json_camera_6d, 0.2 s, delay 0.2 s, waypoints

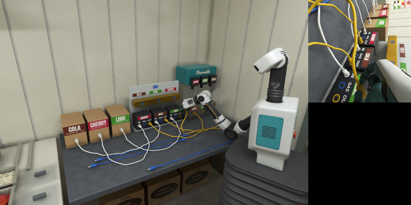R 241 61 1572, -17 42 89, -96 14 -25, 3, tips 18 33 106, 19 58 108, 7 45 62, -10 43 56, -22 42 51. Base. Camera 753, 0 -94 -35
{"arm": {"position": [0.241, 0.061, 1.572], "rotation": [0.233, 0.895, -0.381, -0.957, 0.142, -0.252], "gripper": 0.003, "thumb": [0.018, 0.033, 0.106], "index": [0.019, 0.058, 0.108], "middle": [0.007, 0.045, 0.062], "ring": [-0.010, 0.043, 0.056], "little": [-0.022, 0.042, 0.051]}, "base": [0.000, 0.000, 0.000]}

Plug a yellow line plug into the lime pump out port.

{"arm": {"position": [0.247, 0.130, 1.634], "rotation": [0.350, 0.848, -0.398, -0.887, 0.165, -0.430], "gripper": 0.000, "thumb": [0.019, 0.049, 0.097], "index": [0.022, 0.041, 0.097], "middle": [0.007, 0.045, 0.062], "ring": [-0.010, 0.043, 0.056], "little": [-0.022, 0.041, 0.051]}, "base": [0.000, 0.000, 0.000]}
